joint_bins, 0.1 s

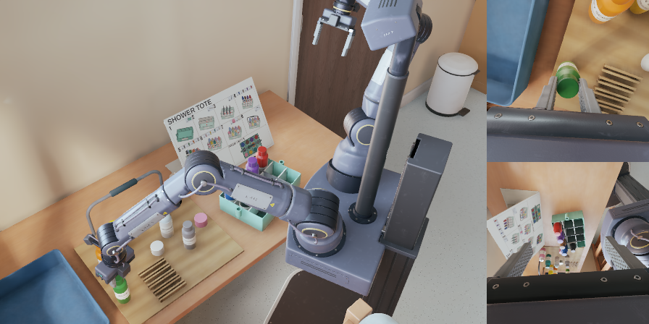R joints -27 -10 -59 81 -4 101 -112, 279 -442 471, 8 37 -92, -98 21 0, 110. L joints 15 57 -40 62 28 52 -57, 551 514 121, 15 -2 -99, -13 -99 0, 30. Torso joints 592. Base. Camera -168 1067 1412, 33 -63 -70, -89 -46 0

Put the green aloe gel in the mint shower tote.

128 128 128 128 128 128 128 255 126 125 127 128 127 130 129 44 128 128 128 128
